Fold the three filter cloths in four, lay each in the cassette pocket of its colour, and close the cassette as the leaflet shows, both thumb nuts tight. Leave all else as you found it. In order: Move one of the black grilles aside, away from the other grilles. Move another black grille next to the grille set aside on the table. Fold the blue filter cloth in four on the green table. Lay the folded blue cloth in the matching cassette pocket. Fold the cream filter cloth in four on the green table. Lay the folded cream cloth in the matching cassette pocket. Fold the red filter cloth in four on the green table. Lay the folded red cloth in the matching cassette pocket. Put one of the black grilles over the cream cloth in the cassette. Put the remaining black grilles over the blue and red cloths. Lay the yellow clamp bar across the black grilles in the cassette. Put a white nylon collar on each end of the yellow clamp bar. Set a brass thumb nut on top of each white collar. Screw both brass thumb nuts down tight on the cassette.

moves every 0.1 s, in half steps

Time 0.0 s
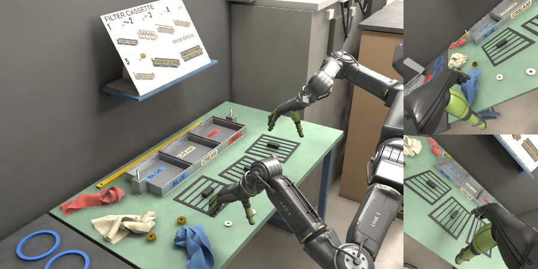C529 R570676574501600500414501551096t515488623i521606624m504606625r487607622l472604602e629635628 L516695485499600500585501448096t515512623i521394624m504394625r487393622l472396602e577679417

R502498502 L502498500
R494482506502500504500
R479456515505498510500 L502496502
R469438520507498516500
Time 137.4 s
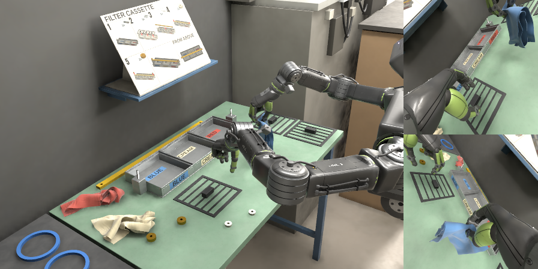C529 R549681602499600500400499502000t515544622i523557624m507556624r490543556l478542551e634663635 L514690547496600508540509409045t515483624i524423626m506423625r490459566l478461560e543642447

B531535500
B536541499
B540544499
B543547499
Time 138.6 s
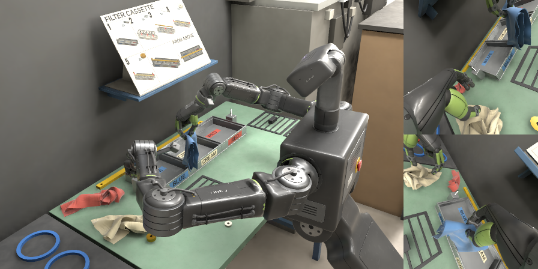C529 R479681581500600500400500502000t515544622i523557624m507556624r490543556l478542551e565663615 L443691526497600508540509409045t515483624i524423626m506423625r490459566l478461560e474642427

B511512500
hold
hold
hold
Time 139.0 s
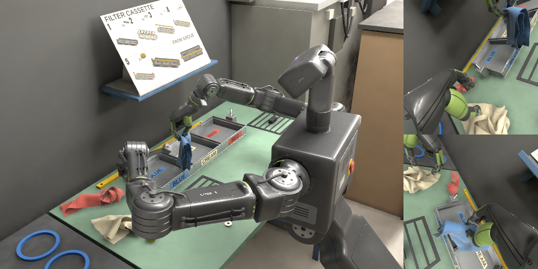C529 R475681580500600500400500502000t515544622i523557624m507556624r490543556l478542551e562663614 L440691525496600508540509409045t515483624i524423626m506423625r490459566l478461560e470642426

hold
hold
hold
hold
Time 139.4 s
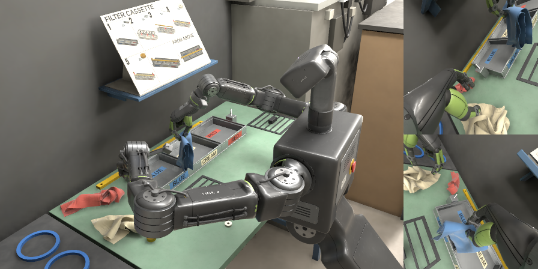C529 R475681580500600500400500502000t515544622i523557624m507556624r490543556l478542551e561663614 L440691525497600508540509409045t515483624i524423626m506423625r490459566l478461560e470642426

hold
hold
hold
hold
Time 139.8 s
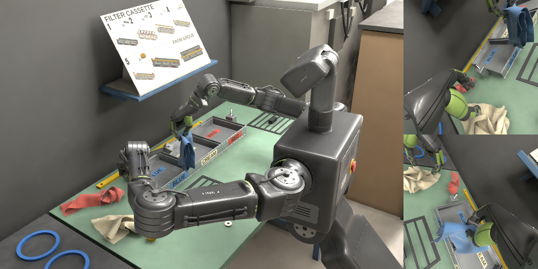C529 R475681580500600500400500502000t515544622i523557624m507556624r490543556l478542551e561663614 L440691525496600508540509409045t515483624i524423626m506423625r490459566l478461560e470642426

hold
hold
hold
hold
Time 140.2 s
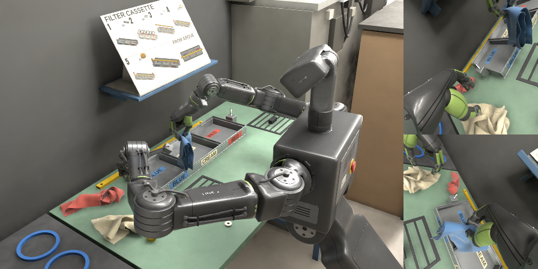C529 R475681580500600500400500502000t515544622i523557624m507556624r490543556l478542551e561663614 L440691525496600508540509409045t515483624i524423626m506423625r490459566l478461560e470642426

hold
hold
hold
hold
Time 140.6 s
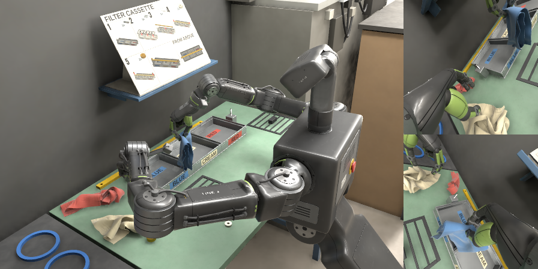C529 R475681580500600500400500502000t515544622i523557624m507556624r490543556l478542551e561663614 L440691526496600508540509409045t515483624i524423626m506423625r490459566l478461560e470642426

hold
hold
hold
R503500490500514502500
R503504480500528504500
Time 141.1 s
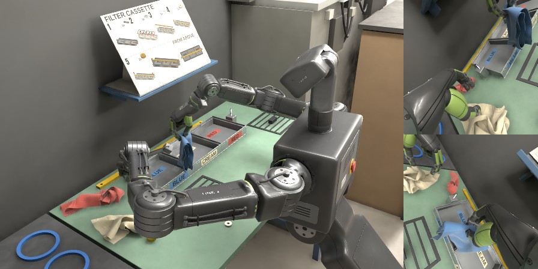C529 R475681579499600500400499506000t515544622i523557624m507556624r490543556l478542551e561663614 L440691526496600508540509409045t515483624i524423626m506423625r490459566l478461560e470642426

R502506474502532506500
R502506476502532504500
R502506476502532504500
R502506476502532504500
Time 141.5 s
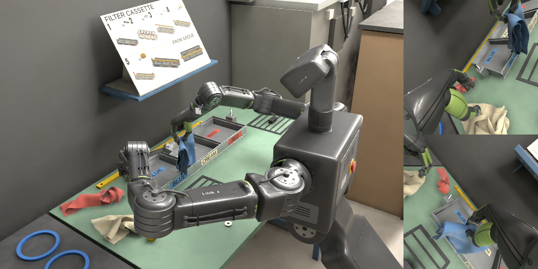C529 R475683574496600502405496530000t515544622i523557624m507556624r490543556l478542551e557664611 L440691525496600508540509409045t515483624i524423626m506423625r490459566l478461560e470642426

R502506476502532504500
R502504476502532504500
R502504476502534506500
R503506480500530504500
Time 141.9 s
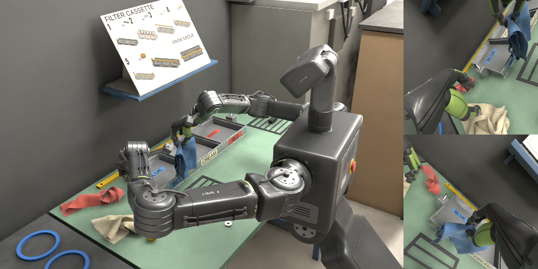C529 R475685569493600505415492553000t515544622i523556624m507556624r490543556l478542551e550665606 L440691525496600508540509409045t515483624i524423626m506423625r490459566l478461560e470642426

R499518490500518502500
R496526500
R496530506
R495530508
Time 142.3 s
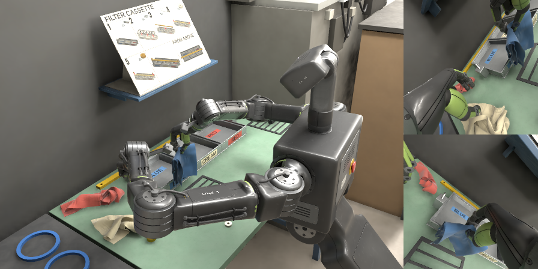C529 R474690568493600505420491559000t515544622i523556624m507556624r490543556l478542551e548668603 L440691525496600508540509409045t515483624i524423626m506423625r490459566l478461560e470642426

R485522515e502506500
R475514520e500500500
R471510522e498498498
R473512522e496500496
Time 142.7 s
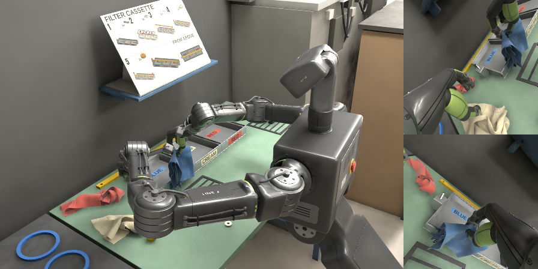C529 R469694571493600505420492559000t515544622i523556624m507556624r490543556l478542551e549668603 L440691525496600508540509409045t515483624i524423626m506423625r490459566l478461560e470642426

R474510524
R474510524
R473514522
R475520520
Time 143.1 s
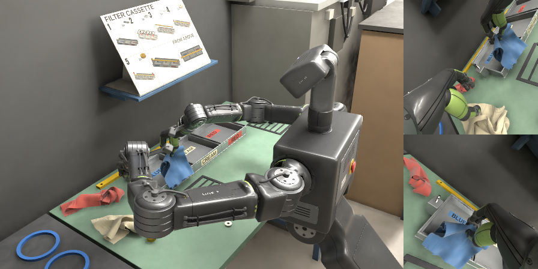C529 R462697576493600505420492559000t515544622i523556624m507556624r490543556l478542551e548669602 L440691525496600508540509409045t515483624i524423626m506423625r490459566l478461560e470642426

R477522520
R479520519
R479520519
R477520520
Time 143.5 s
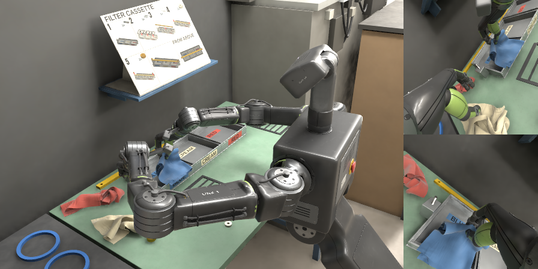C529 R457702581493600505420492559000t515544622i523556624m507556624r490543556l478542551e547671601 L440691525496600508540509409045t515483624i524423626m506423625r490459566l478461560e470642426

R477520520
R481518517
R489512511
hold
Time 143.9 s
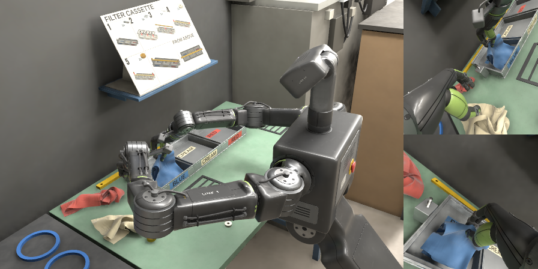C529 R452707584493600505420492559000t515544622i523556624m507556624r490543556l478542551e545672599 L440691525496600508540509409045t515483624i524423626m506423625r490459566l478461560e470642426

hold
hold
hold
hold
hold
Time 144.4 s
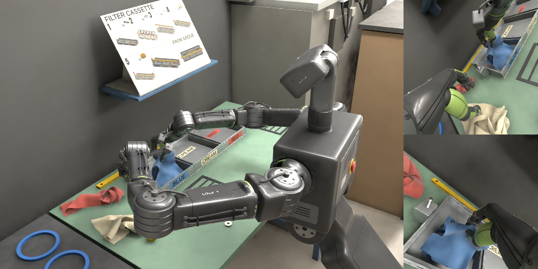C529 R452707584493600505420491559000t515544622i523556624m507556624r490543556l478542551e545672599 L440691525496600508540509409045t515483624i524423626m506423625r490459566l478461560e470642426

R491512509
R479528517
R473536518
R475534518
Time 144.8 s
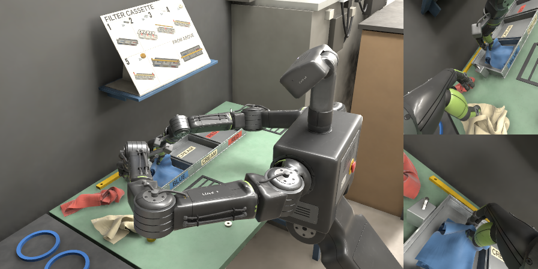C529 R448712587493600505420492559000t515544622i523556624m507556624r490543556l478542551e544673597 L440691525496600508540509409045t515483624i524423626m506423625r490459566l478461560e470642426

R483530513502500502500e491504487
R491524509502500504500
R493520509502500506500
R492522507502500506500
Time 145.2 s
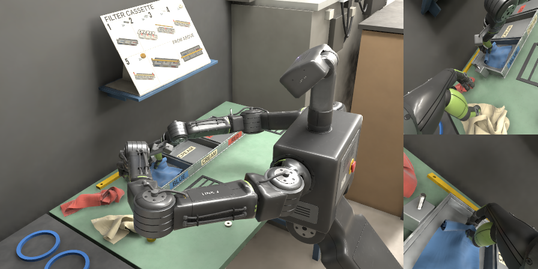C529 R444719589491599507420489559000t515544622i523556624m507556624r490543556l478542551e543675595 L440691525496600508540509409045t515483624i524423626m506423625r490459566l478461560e470642426

R492522507504500504500
R492520507504500504500
Rt502512495i499494498m499494498r500499502l500499501
R502502502t501496500i500503500m500503500r500498506l501499503
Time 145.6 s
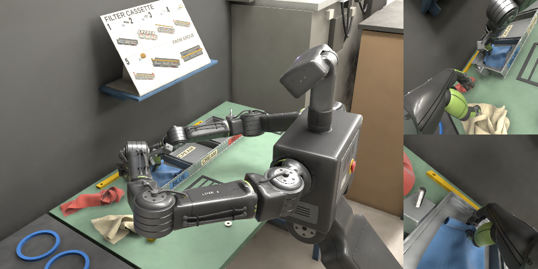C529 R442723590489599509420486559000t515543622i523557624m506557624r490542557l478541552e542677593 L440691525496600508540509409045t515483624i524423626m506423625r490459566l478461560e470642426

Rt500485502i501509501m500509501l501498507
Rt500483502i501510501m500510501l501498506
Rr500500502
Rt500495501r500500502l500499502
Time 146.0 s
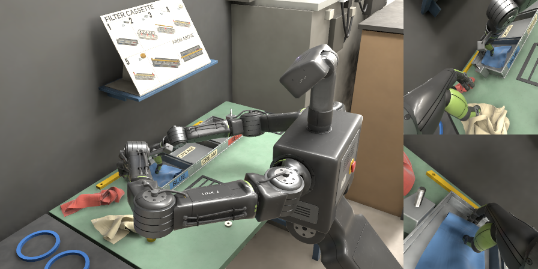C529 R442723590489599509420486559024t515528624i524567625m506567625r490541562l479539558e542677593 L440691525496600508540509409045t515483624i524423626m506423625r490459566l478461560e470642426

Rr500500502l500500502
Rr500500502
Ri500499500r500500502
hold
Rr500500501
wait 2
R502484500t500499500i500501500
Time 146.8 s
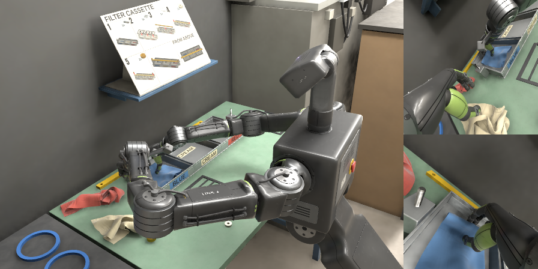C529 R442723590489599509420486559024t515528624i524566625m506567625r490541565l478539560e542677593 L440691525496600508540509409045t515483624i524423626m506423625r490459566l478461560e470642426

R502470500
R502462502
R504462502
R504462500
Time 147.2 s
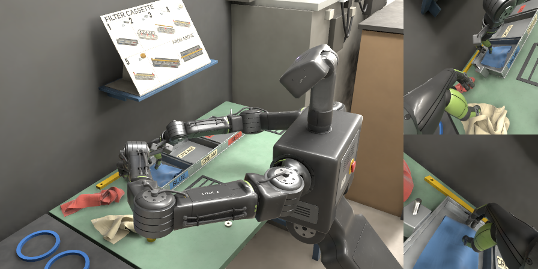C529 R442716590489599509420486559025t515527624i524567625m506567625r490541566l478539560e542674594 L440691525496600508540509409045t515483624i524423626m506423625r490459566l478461560e470642426

R506464500t500497500i500503500m500503500
R520458503
R539450507t500496500i500504500m500505500e520480533
R547446509t500497500m500503500e527478538
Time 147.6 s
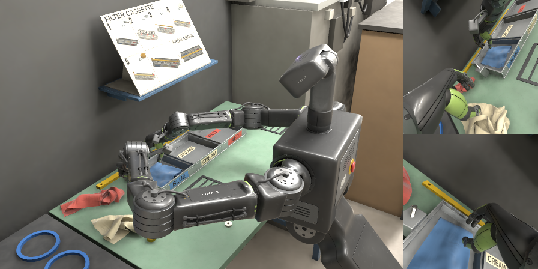C529 R446707591489599509420486559031t515524624i524570625m506570625r490541566l478539560e544671598 L440691525497600508540509409045t515483624i524423626m506423625r490459566l478461560e470642426

R549448509t500496500i500504500m500504500
R549448507
R545452507
R528470504
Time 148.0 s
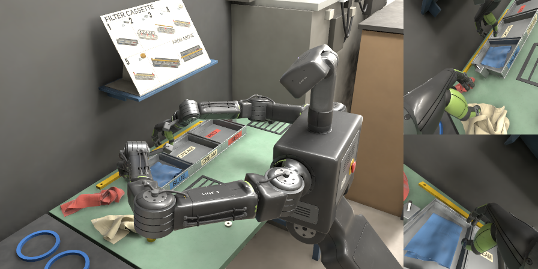C529 R456696592489599509420486559039t515520624i524574625m506574625r490541566l478539560e551668605 L440691525496600508540509409045t515483624i524423626m506423625r490459566l478461560e470642426

Rt500499500
hold
hold
R523496509500494500500i500501500 L486506497500490500500m500501500
